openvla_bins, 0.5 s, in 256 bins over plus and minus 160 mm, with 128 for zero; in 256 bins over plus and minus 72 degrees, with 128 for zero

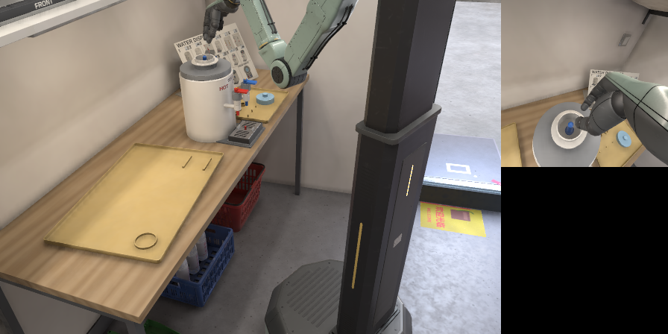R -160 -490 1645, -32 86 39, -39 -50 78, 7, tips 20 37 149, 21 75 150, 8 52 81, -13 49 73. Base. Camera 1683, -4 -83 -55

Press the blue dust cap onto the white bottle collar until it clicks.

190 119 201 128 134 131 19 128 128 128 128 128 128 128 129 133 128 128 131 128 128 128
